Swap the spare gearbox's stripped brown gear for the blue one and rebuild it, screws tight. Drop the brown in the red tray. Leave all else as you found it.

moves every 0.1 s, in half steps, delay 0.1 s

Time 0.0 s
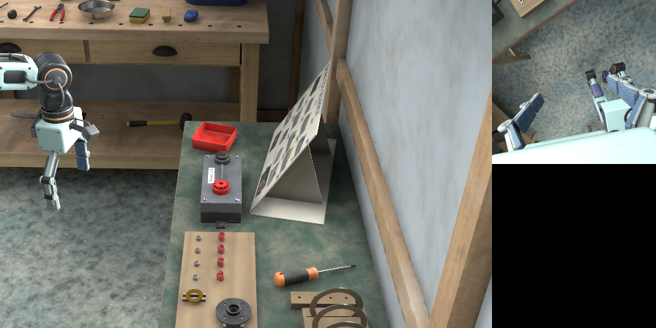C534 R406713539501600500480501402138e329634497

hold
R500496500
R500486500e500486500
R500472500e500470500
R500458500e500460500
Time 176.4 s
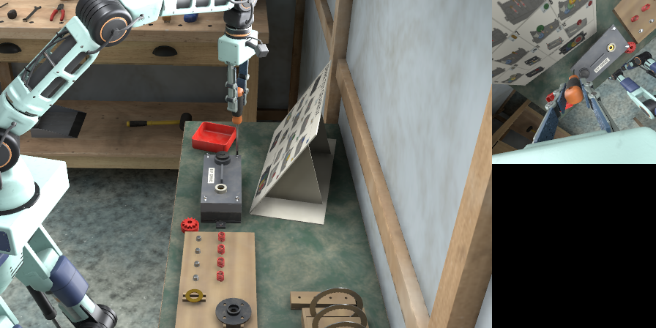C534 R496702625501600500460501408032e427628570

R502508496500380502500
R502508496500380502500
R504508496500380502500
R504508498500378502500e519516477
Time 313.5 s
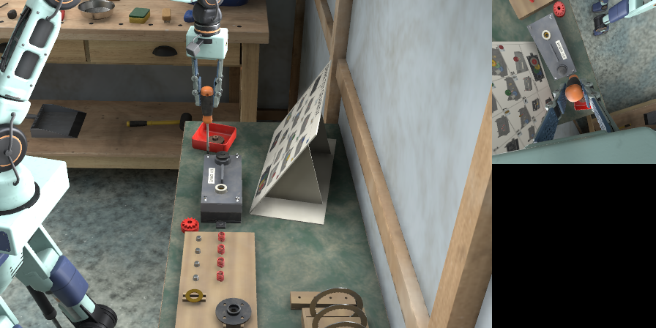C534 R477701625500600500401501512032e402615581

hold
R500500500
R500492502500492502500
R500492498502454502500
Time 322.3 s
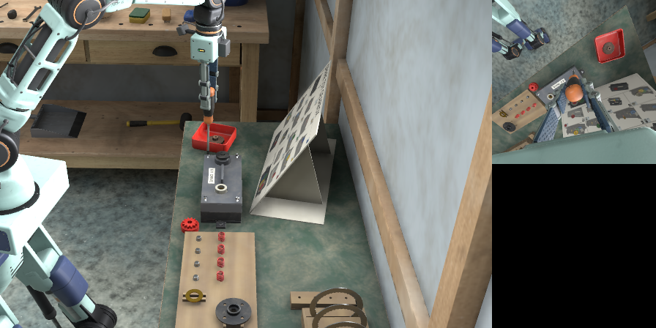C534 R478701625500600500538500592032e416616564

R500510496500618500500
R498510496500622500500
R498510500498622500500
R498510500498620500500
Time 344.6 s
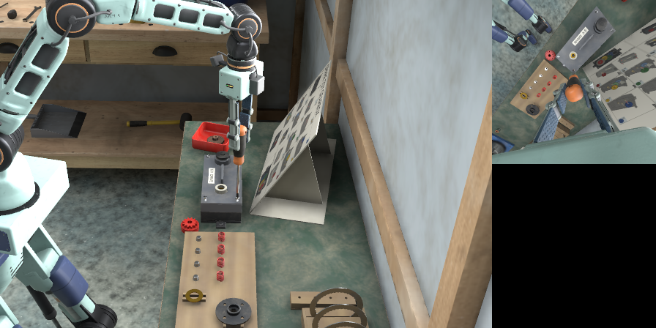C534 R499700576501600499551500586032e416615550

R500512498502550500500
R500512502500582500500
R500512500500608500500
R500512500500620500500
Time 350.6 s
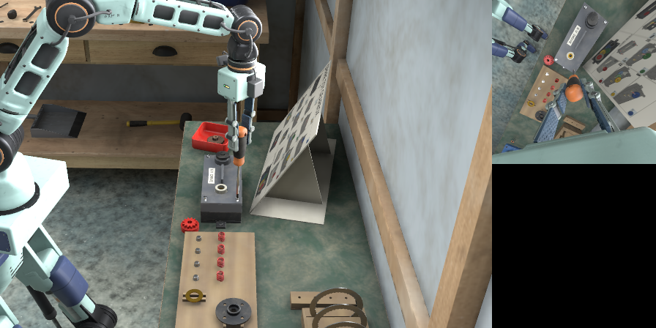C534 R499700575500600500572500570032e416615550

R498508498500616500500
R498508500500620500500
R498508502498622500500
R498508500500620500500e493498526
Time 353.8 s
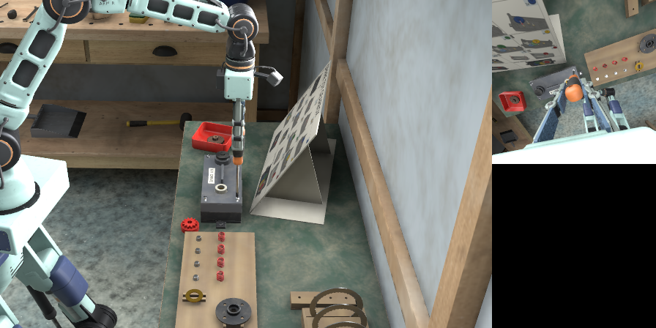C534 R498700575501600500507500400032e412614562

R500500500500386500500e503502490
R502498498500386500500
R502500498500386500500
R504500502500388502500
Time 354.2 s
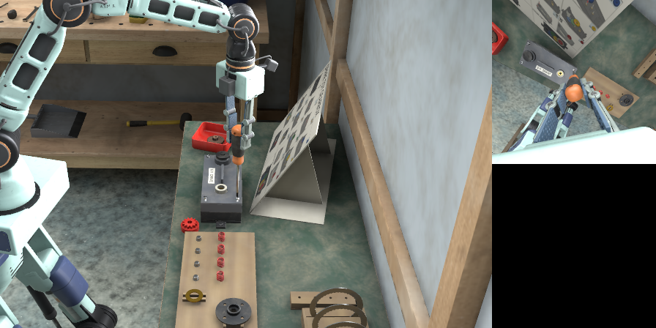C534 R499700575501600500580499440032e413614558

R504500502500388502500
R500500502500386500500
R500500500502384500500
R502500498502386500500
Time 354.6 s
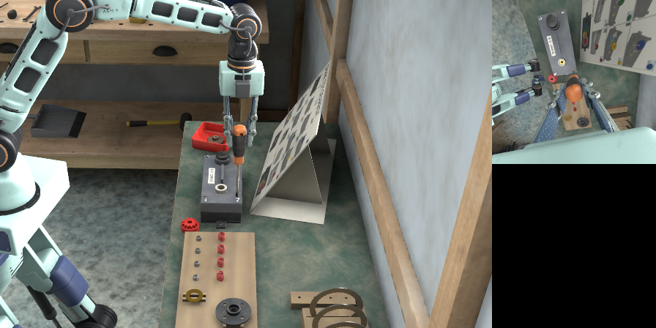C534 R499700575500600499598500521032e415614555

R502502502500386500500
R500502502500394500500
R500500502500434500500
hold
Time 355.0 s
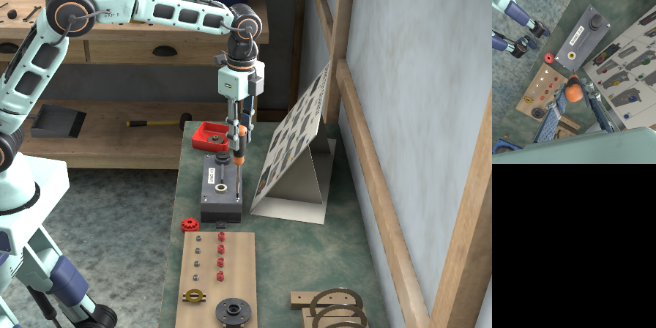C534 R499700576500600500554500584032e416615551

hold
R498500500500500500500
hold
R500500500
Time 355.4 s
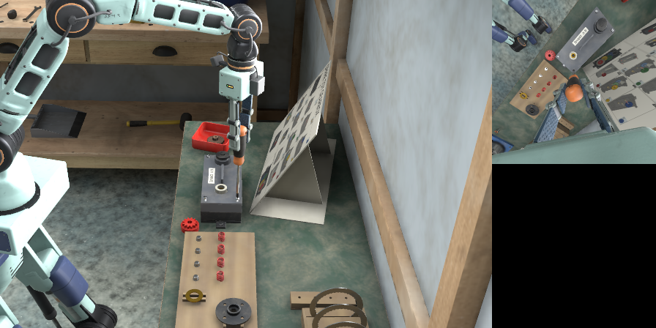C534 R499700576500600500550500587032e416615550

R500504500
R500510500500504500500
R500508500500524500500
R498508500500550500500
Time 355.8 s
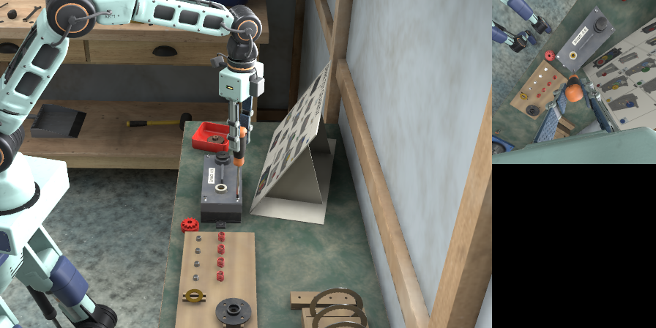C534 R499701576501600500553500585032e416615550

R498508500500582500500
R498508500500608500500
R498508500500618500500
R498508500500620500500e495498524
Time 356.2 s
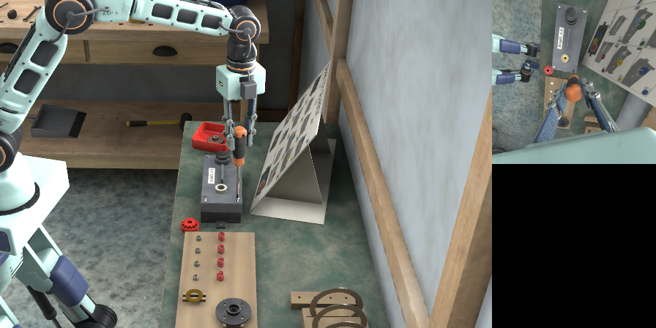C534 R499701575501600499594499535032e415614553

R498508500500622500500e495498524
R498508500500622500500e497500522
R498508500500622500500e497502520
R498508498502622500500e497500520
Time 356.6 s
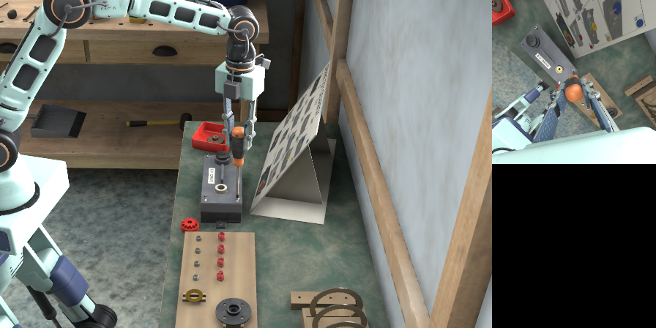C534 R499701575501600499586499448032e414614557

R498508502500620500500
R500508502500620502500
R500508502500620502500
R498508502500620500500
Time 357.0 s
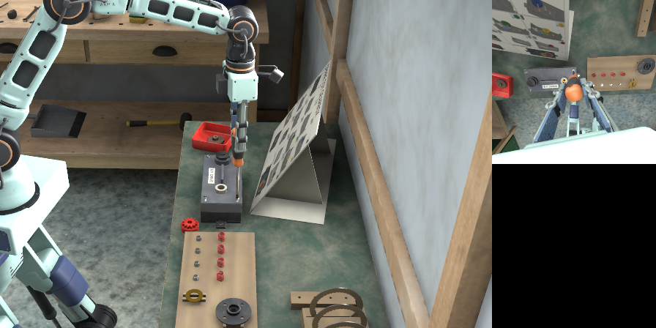C534 R498701575501600499513499401032e413614561

R498508502500622500500
R500508502500622500500
R500508502500622500500
R500508502500620500500
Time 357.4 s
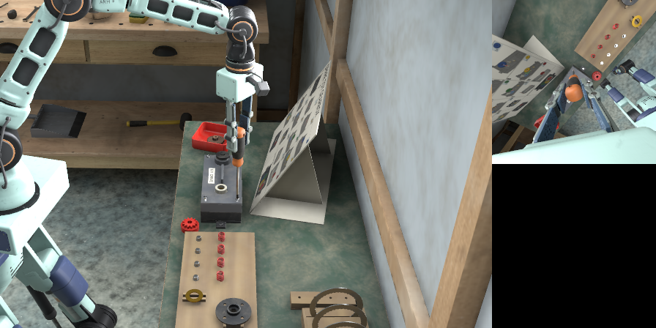C534 R498701575500600500430500428032e412615565

R500508502500620500500
R500508502500622500500
R500508500500622500500e497508530
R500506500500610500500
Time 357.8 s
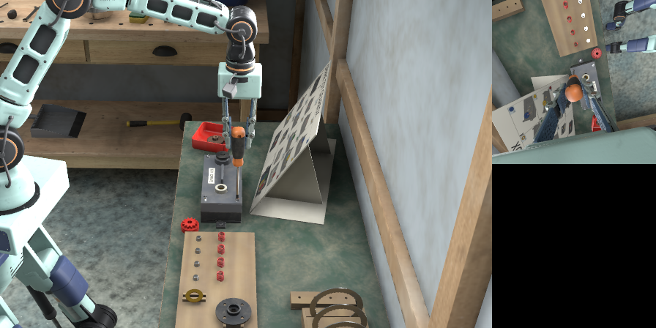C534 R498701576501600500400501510032e412615570

R500498502498572500500
R500492502498520500500
R500490500500458500500
R502494498502410502500
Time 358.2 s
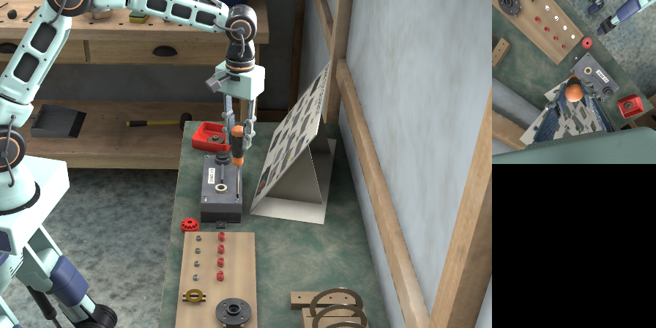C534 R498700576501600499410501544032e411616574

R500498500500392502500
R498500500500386500500
R498500498502386500500
R498500498502388500500
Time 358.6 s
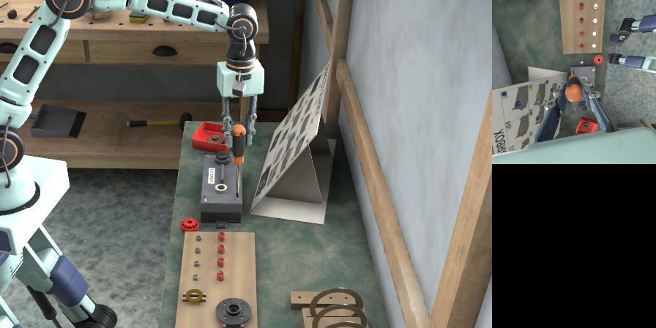C534 R498700576500600499406500465032e412615569

R500500500500388500500
R500500500500386500500
R500500500500386500500
R500500500500388500500
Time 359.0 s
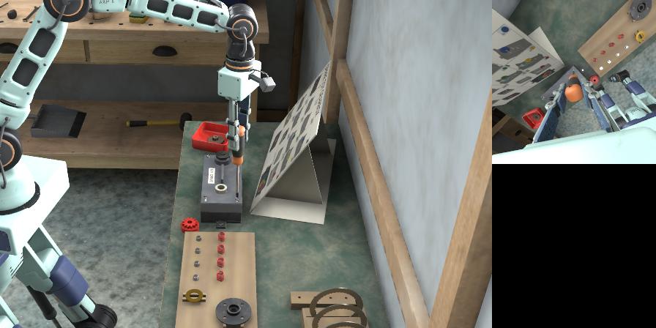C534 R498700575501600500464500407032e412614564

R498498500500386500500
R502498500500386502500e505500488
R504500498500386502500
R504500498502388502500
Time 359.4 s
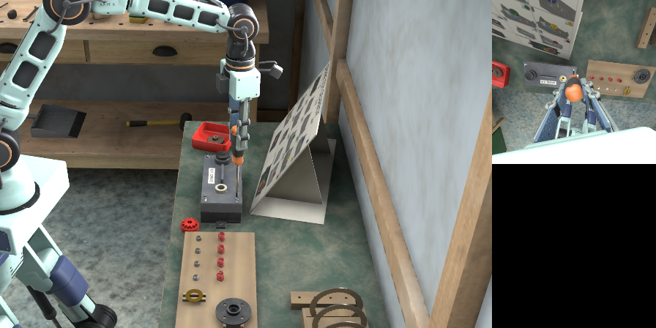C534 R498700575500600500548499412032e413614560

R500500498502388500500
R502500500502386500500
R498500502500386498500
R502500502500386500500
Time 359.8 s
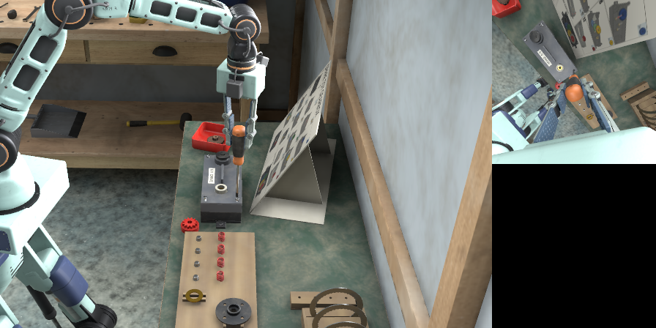C534 R499700575500600500598500479032e414614556

R500498500500386500500
R500502500500388500500
R500502502500388500500
R500500502500396500500e503504490
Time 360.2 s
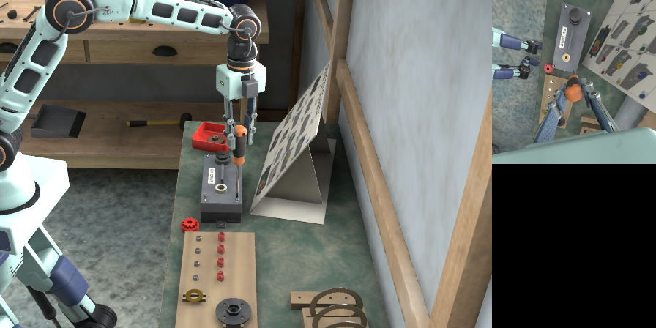C534 R499700575501600500580500560032e415614552

R500500502500434500500
R500500500502476500500
R500500498
R500500500500500500500
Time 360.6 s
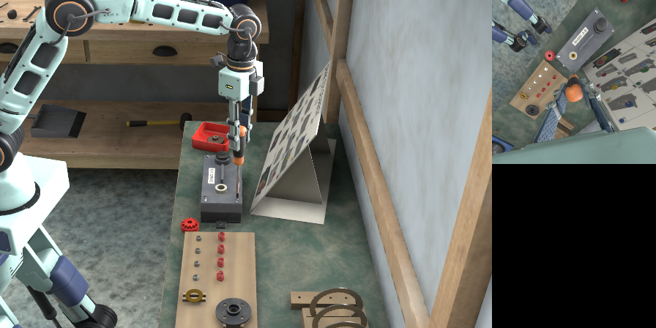C534 R499700575501600500550500586032e415615551

hold
R498506502
R498512500500504500500
R498510500500524500500
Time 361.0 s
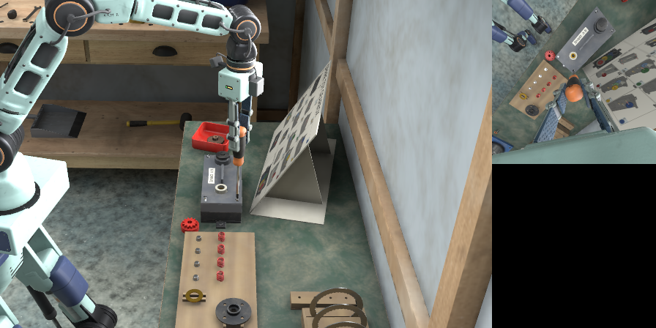C534 R499701576501600500551500586032e415615551

R502508500500550502500
R502508500500582502500
R498508500500608500500
R498508498500618500500
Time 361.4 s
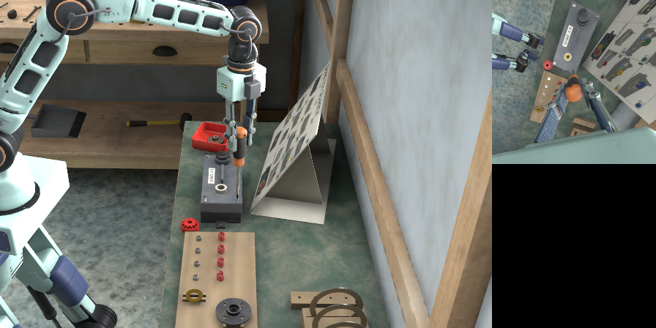C534 R499701575501600500584500554032e416615552

R498508500500620500500
R500508500500620502500
R500508500500618502500
R500508500500620502500
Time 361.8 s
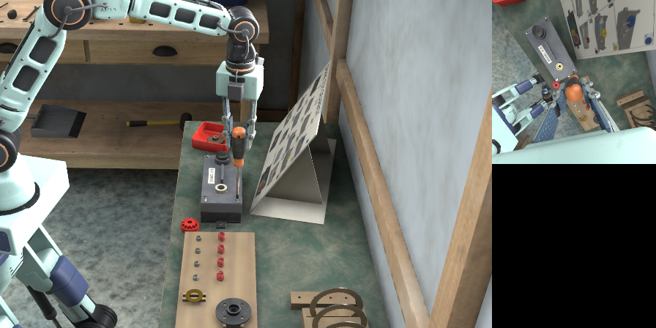C534 R499701575501600500595499468032e414614556

R496508500500620500500
R496508500500622500500e495500526
R500508500500620502500
R500508502500622502500
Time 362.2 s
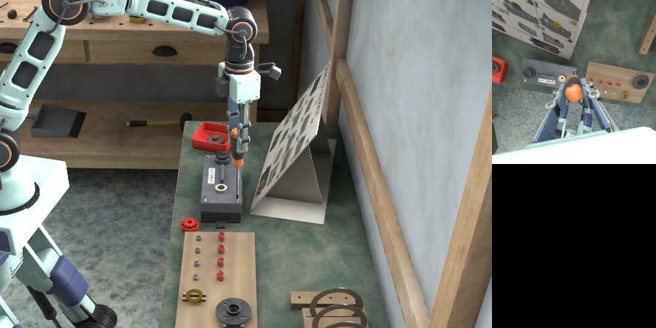C534 R498701575501600500535500406032e413614560

R498508502500620500500
R498508502500620500500
R502508502500622502500
R502508502500620502500
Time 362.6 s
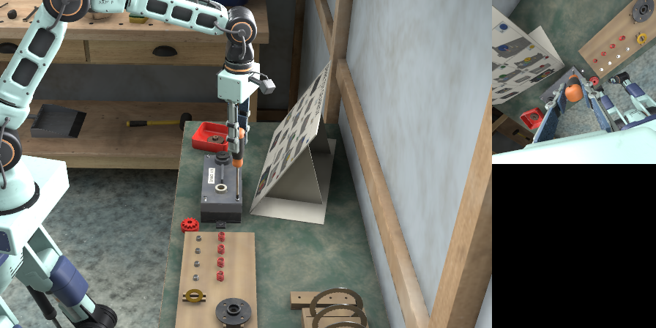C534 R498701575501600500448500415032e412614565

R500508502500620500500
R500508500500622500500
R500508500500620500500
R500508504498620500500e498508532
